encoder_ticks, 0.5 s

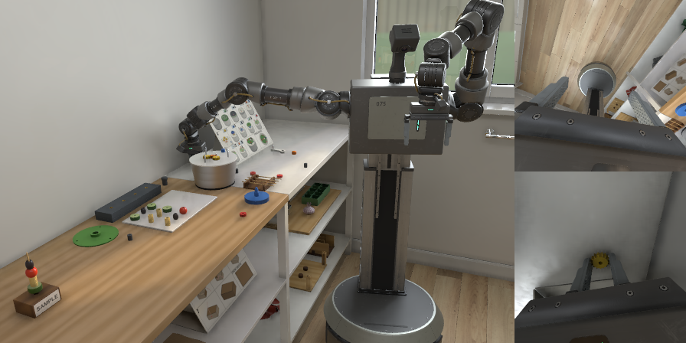R joints 25 104 -119 52 -14 52 -95, -73 -879 16, -20 4 -98, -22 -98 0, 31. L joints 154 -1 -138 105 -26 52 -162, 454 56 300, 0 0 -100, 0 -100 0, 110. Torso joints 726. Base. Camera 1943 -207 743, -92 -18 -34, -17 98 -4
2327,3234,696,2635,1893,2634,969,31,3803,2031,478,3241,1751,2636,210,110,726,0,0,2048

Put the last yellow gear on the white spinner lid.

2239,3296,786,2680,1876,2654,951,1,3804,2033,477,3242,1751,2635,209,110,726,0,0,2048
